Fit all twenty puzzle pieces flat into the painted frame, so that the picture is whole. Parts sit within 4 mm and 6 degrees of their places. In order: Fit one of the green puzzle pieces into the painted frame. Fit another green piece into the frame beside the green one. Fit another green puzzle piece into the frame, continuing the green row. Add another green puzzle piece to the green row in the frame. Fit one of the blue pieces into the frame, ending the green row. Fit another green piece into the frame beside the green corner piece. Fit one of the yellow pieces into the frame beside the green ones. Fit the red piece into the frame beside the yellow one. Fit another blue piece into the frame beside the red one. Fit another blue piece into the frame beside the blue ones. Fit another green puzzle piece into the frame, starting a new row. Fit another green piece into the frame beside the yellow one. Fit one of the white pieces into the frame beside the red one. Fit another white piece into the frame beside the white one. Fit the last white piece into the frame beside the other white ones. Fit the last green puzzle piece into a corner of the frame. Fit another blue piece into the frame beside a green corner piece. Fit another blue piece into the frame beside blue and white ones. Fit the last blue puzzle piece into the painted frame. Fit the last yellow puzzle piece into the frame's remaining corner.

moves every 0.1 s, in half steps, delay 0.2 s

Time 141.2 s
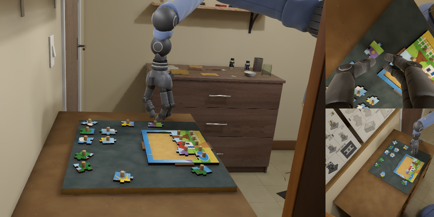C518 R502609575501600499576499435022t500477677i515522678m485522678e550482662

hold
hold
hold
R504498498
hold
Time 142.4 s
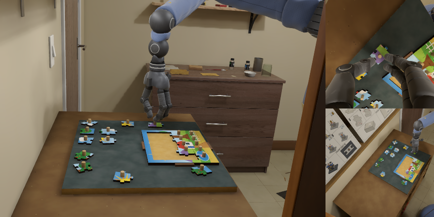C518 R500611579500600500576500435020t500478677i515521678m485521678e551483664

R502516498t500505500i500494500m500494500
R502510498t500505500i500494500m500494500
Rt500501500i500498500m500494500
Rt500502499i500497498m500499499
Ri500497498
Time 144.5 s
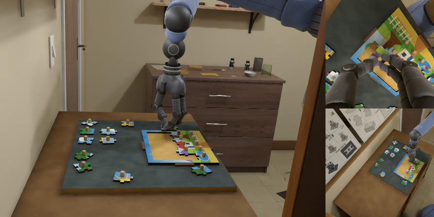C518 R514606543500600500578501438004t500486677i515513679m485511678e534478639

R550506379e458508393
R538514407498498500500
R527518437
R515518470
R508516490
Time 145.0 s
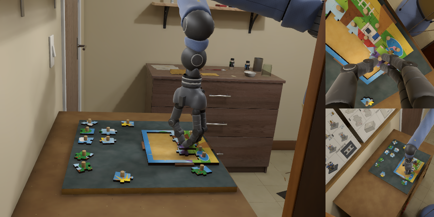C518 R528608511499600501580501440004t500486677i515513679m485511678e521479608

R502510498
R502504498
R502500496
hold
hold
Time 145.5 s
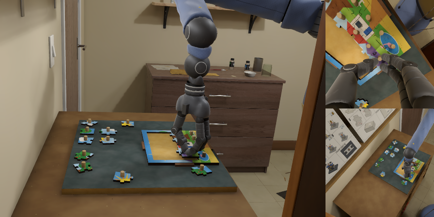C518 R529612507500600500580500440004t500486677i515513679m485511678e519483604

hold
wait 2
R500498498500498500500
R500500498
R500502500500498500500
R502502500
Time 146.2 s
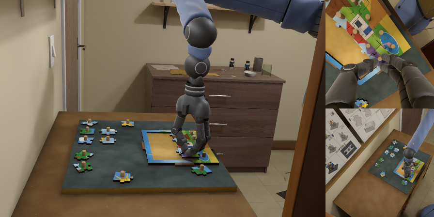C518 R529612506500600500580500440004t500486677i515513679m485511678e519483604

R502504498
R502506498
R502508498
R504506498
R504504498
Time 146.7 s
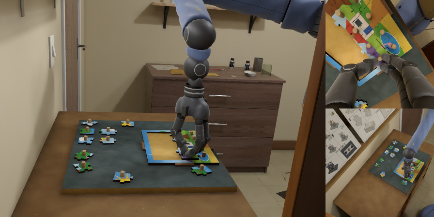C518 R529614507500600500581500441004t500486677i515513679m485511678e519484604

R504502500
hold
hold
hold
hold
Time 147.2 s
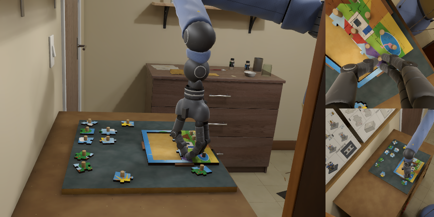C518 R529615507500600500581500441003t500486677i515513678m485511678e519485604

R502500498t500501500i500499500
Rt500499500i500499500
R502502498t500498500i500502500m500502500
R502500498t500497500i500503500m500503500
R502498498t500496500i500505500m500505500
R502494498t500491500i500509500m500509500
R502490498t500491500i500509500
R502484498t500495500i500505500
R502478498t500499500i500501500
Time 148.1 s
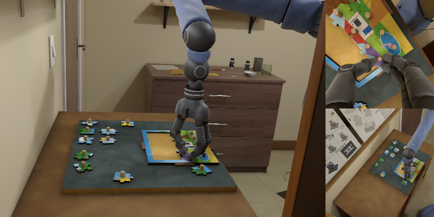C518 R529615507500600500581500441017t500479676i515519678m485517677e519485604

R498474498t500501500
R480472496500504500500e506478504
R456474495500508500500t500501500
R420482492500514500500
R390492492500518500500
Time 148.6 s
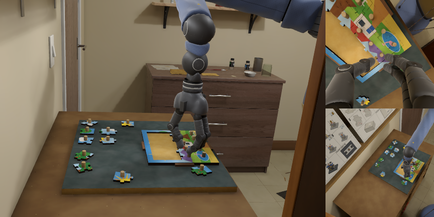C518 R526609506500600500580500440022t500476676i515522678m485521678e520481604

R370496490500522500500e494510484
R364498491502522500500e492506474
R360496489500522502500e489510464
R360498489500524502500e487518458
R360496491500524504500e487516450
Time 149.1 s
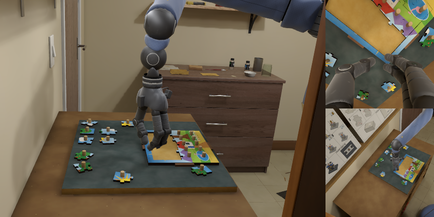C518 R494608504501600500568499427022t500477676i515522678m485521678e519481601

R362498491500524504500e485522438
R368500490500522504500e485524432
R378502490500520502500
R408506492500516504500
R440508495502510504500
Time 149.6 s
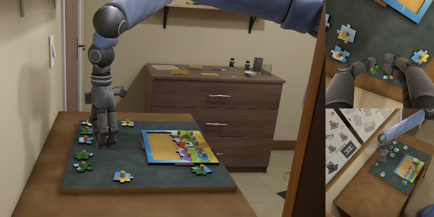C518 R457608502502600500551499414022t500477676i515522678m485521678e516485587

R472508497502506504500
R492506498
hold
R502500498
hold
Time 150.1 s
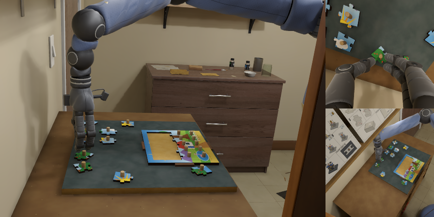C518 R445611501501600500544500410022t500477676i515522678m485521678e514489578

hold
hold
hold
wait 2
R502504498t500505500i500495500m500496500
R502510498
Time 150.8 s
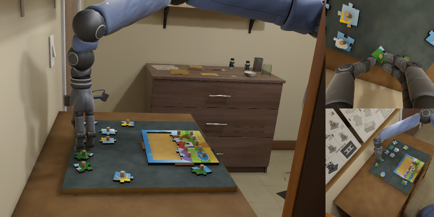C518 R445611501500600500544500410022t500477676i515522678m485521678e514490578

R504516496t500505500i500495500
R502518496t500505500i500495500m500496500
R502516498t500505500i500495500m500496500
R502510500t500505500i500495500
Rt500505500i500495500m500496500
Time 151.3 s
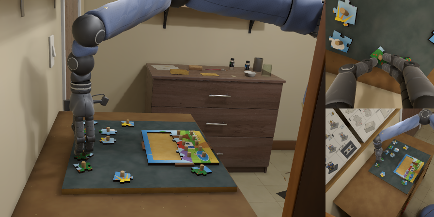C518 R445615501500600500545500410011t500483676i515516678m485517678e514492577

R504498498t500499500i500500499m500496500
R504498498i500500499m500496500
Rm500496500
Rm500496501
R502496498t500502499m500501500
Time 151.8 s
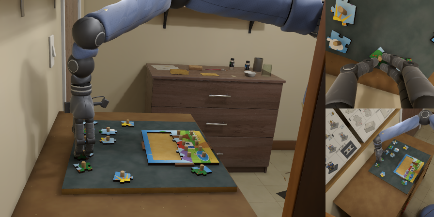C518 R445616501500600501545500410005t500485677i515514678m485510678e514493577

R502490498i500499500
R504482498i500498500m500502500
R506470502500498500500t500501500
R514462508
R532462523500494500500e507472534
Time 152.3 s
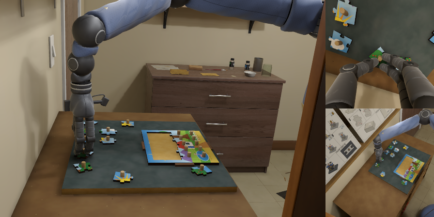C518 R446614501500600500545500411004t500485676i515514678m485510678e514492578

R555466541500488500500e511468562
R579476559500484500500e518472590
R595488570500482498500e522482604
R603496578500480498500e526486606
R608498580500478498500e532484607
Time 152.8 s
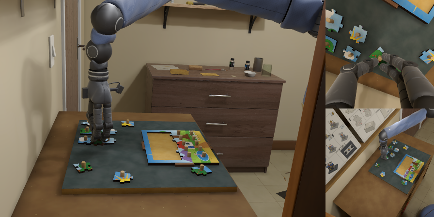C518 R459607511499600500553501415004t500485677i515514679m485511678e517484593

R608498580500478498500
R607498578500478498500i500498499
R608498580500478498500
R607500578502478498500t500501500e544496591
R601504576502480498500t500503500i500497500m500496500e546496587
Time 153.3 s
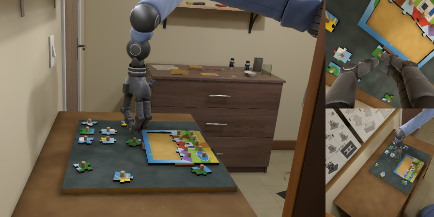C518 R486606533499600499569500427003t500486676i515512678m485511678e526479622

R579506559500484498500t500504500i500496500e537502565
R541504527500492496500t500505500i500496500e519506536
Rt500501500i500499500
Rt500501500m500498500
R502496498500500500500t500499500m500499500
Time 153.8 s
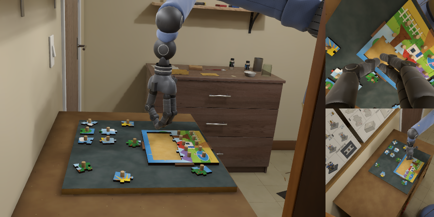C518 R505607547499600499578500437000t500491676i515508678m485507678e536478641

R504488500t500496500i500504500m500504500
R504480500t500490500i500509500m500511500
R498472496t500488500i500512500m500515500
R488466486
R471466471t500495500
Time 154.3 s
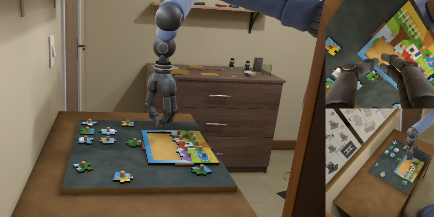C518 R505605547500600499578500437007t500484676i515514678m485512678e536477642

R457470461
R449482457e477490454
R451490459
R467494471
R486496484
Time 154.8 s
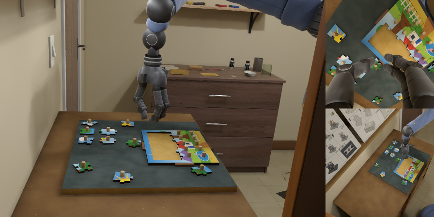C518 R495599539500600499578499437022t500477676i515521678m485522678e533474634

R498498496
hold
hold
hold
hold
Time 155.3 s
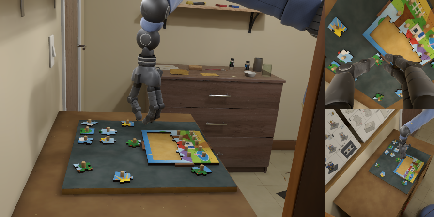C518 R491599536500600499578499437022t500477676i515521678m485522678e531473630

R496500494500504502500
R492508490500508502500
R480522482500516500500
R470532475502524500500
R468538475502524500500
R474534478500520500500
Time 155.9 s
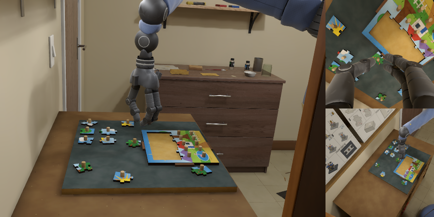C518 R489601535499600499573500432022t500477676i515521678m485522678e529476627

R488526488500512500500
R498514496500506502500e494510490
R502508498
R502504496
hold
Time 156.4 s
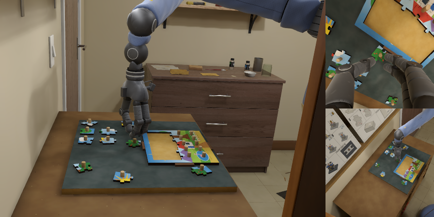C518 R483610531500600500562500422022t500477676i515521678m485522678e525482621

hold
hold
hold
R504504500t500505500i500495500m500494500
R504512500
R504520500t500505500m500494500
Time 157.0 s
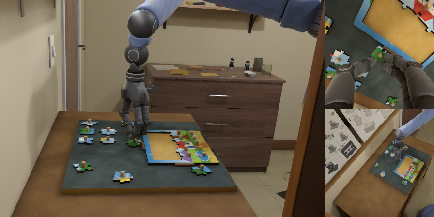C518 R483611530499600500562500422022t500477676i515521678m485522678e525482621

R502522498t500505500i500495500m500494500
R502516498t500505500i500495500m500494500
R502508498t500505500i500495500m500494500
R502502498t500505500i500495500m500494500
Rt500500499i500500499m500499499
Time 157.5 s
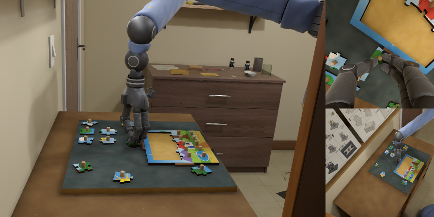C518 R483616531499600500562500422006t500485676i515514678m485513679e524485620

Rt500500499i500500499
hold
hold
hold
R502490498
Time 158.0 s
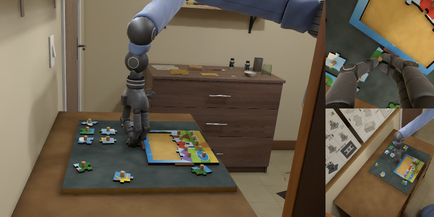C518 R483616531499600500562500422004t500486676i515514678m485510678e524486620

R504482500
R506470502
R512462506
R528462517500498500500
R549466533500496498500e525478546
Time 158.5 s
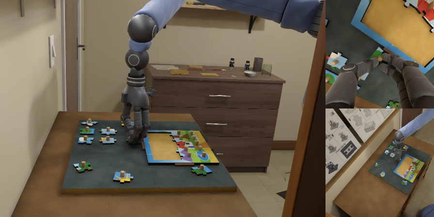C518 R483613531499600500562500422004t500486676i515514678m485510678e525484621

R569478551500494498500e533482561
R583488560502492498500
R587500562502492498500
R579506557500492500500
R561514545500494498500e529512551
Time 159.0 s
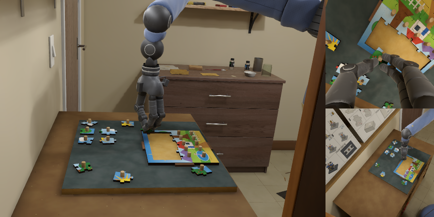C518 R497607541500600500566500425004t500486676i515514678m485510678e532479635

R543518529e517512530
R522518512
R508516502
R502510500
R502504500
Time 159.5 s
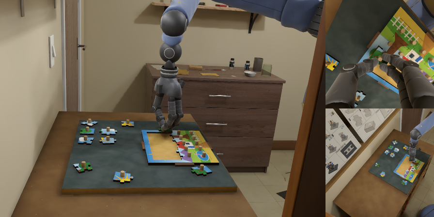C518 R511611552500600500569500427004t500486676i515514678m485510678e538481646

hold
hold
hold
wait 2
R502498496500496500500
R504498496500494500500
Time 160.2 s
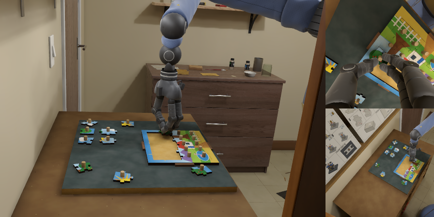C518 R511613552500600500569500427004t500486676i515514678m485510678e538482646

R504500496
R502500498500496502500
R502500498
R502500498
R502502498
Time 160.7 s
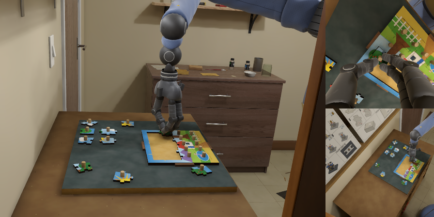C518 R511613552500600500571500430004t500486676i515514678m485510678e538483646

R502506498
R502506498
R502506498
R502504498
hold
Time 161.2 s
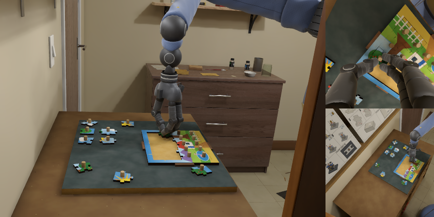C518 R511615552500600500572500430004t500486676i515514678m485510678e537484646

hold
R502500498
hold
Rt500499500i500501500m500501500
Rt500497500i500503500m500503500
R502496498t500496500i500504500m500504500
R502494498t500495500i500505500m500505500
R502488498t500493500i500506500m500509500
R502484498i500504500
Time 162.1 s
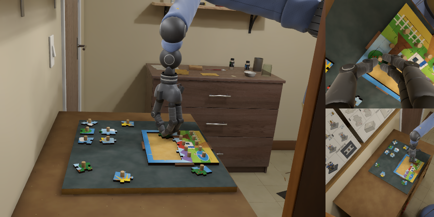C518 R511616552500600500572500430008t500484676i515516678m485512677e537484646

R502478498t500497501
R500472496500504500500e504484498
R488472484500514498500
R473474466500530498500
R449484443502552500500
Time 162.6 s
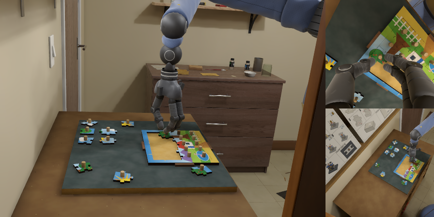C518 R511612552500600500571500430021t500477676i515521678m485521678e538482646

R431490421502572500500e453510421
R418496410500586500500e450518413
R414496406500592502500e452524411
R414498406500594502500e454528407
R418498404500594502500e458504391
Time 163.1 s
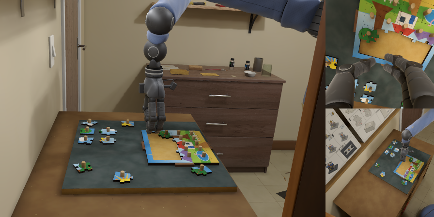C518 R496608536501600500526500403022t500477677i515522678m485521678e529482630

R416498404500594502500e462504385
R416496402500594502500e466520391
R418498402500594502500e472518387
R418498404500594502500e476516378
R422498405500590502500e480530382
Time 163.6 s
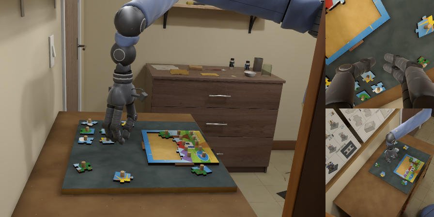C518 R473608511501600501443501418022t500477677i515522678m485521678e518485601

R430502413500582504500e484544392
R449508435500562504500e490542416
R465508457500542504500
R484508478500522504500
R496504492
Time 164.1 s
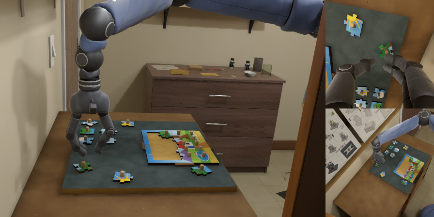C518 R454609488502600501402502480022t500477677i515522678m485521678e514492572

R502504498
hold
R502500498500500500500
hold
hold
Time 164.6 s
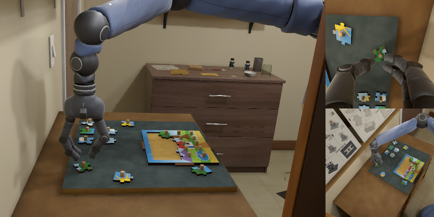C518 R451611485500600500401500489022t500477677i515522678m485521678e513495568

hold
R502502498t500506500i500496501m500496501
R502508498
R502516498t500506500i500495500m500496500
R502520498t500506500i500494500m500494500
R502516498t500506500i500494500m500494500
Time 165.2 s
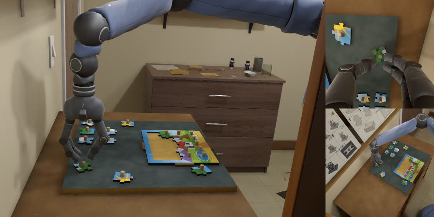C518 R451612485500600500401500489015t500481677i515519679m485519678e513495568

R502508498t500506500i500494500m500495500
Rt500501500i500499500m500494500
Ri500499499m500494500
Rt500503499i500496499m500499500
Rm500501499
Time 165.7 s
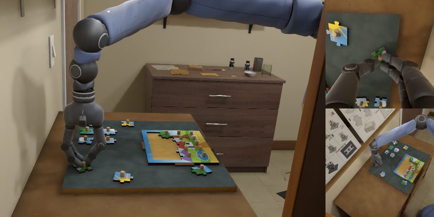C518 R451616485500600500401500489003t500487677i515515679m485512678e513498568

Ri500496499
hold
R502490498
R504482498
R506470502500496500500
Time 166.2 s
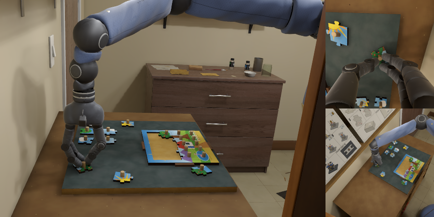C518 R451616485500600500401500489002t500488677i515514679m485510678e513498568

R510462506500490500500
R522462518500472500500e504466524
R539468533500450500500e507456544
R553476549500428500500
R565486561500414500500
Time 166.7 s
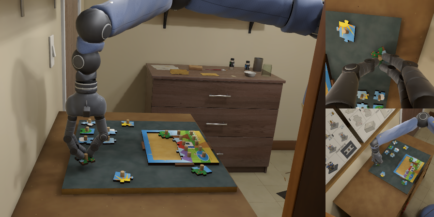C518 R453609487500600500402500480002t500488677i515514679m485511678e514492571

R569494563500406500500e515460576
R571498565502402500500e517458568
R575498561502402498500e519460564
R575498561502404498500e521462564
R575498563500404498500e523464560
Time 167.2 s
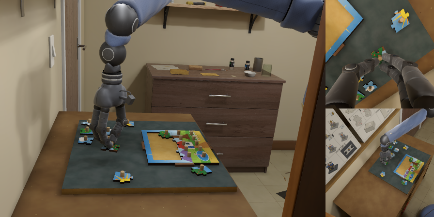C518 R467606500499600500438499422002t500488677i515514679m485511678e517479591

R577498563500402498500e525466562
R577498561500402498500e527466558
R579498561502402500500e527468556
R579498563502402500500e529468555
R581498562502404498500e529478559
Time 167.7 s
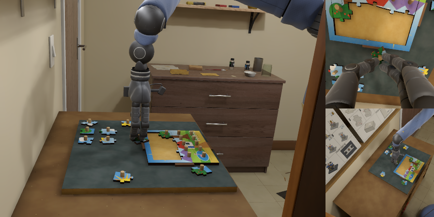C518 R489606519499600499531500405002t500488677i515514679m485511678e524468608

R577502559502408498500e525510574
R571508555502416498500
R555514543500436498500
R537518527500458500500e509528538
R520520512502478500500e499542528
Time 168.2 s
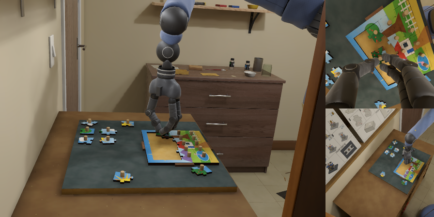C518 R509607536499600500592500461002t500488677i515514679m485511678e532465625

R510518502e492542514
R502510498
R502504498500500500500
hold
hold
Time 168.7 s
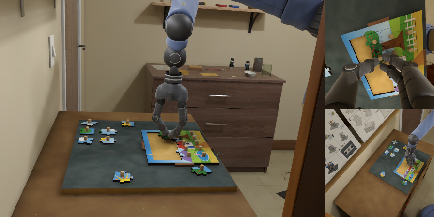C518 R514612540500600500598500481002t500488677i515514679m485511678e532472631

hold
hold
hold
R500496498500504500500
R500496498500510500500
R500498496500512500500
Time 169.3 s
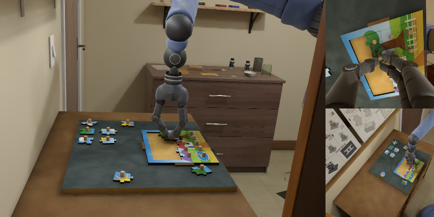C518 R514613540500600500598500481002t500488677i515514679m485511678e532472631

R500500496500508500500
R500500498500504500500
hold
R504502498
R504506498
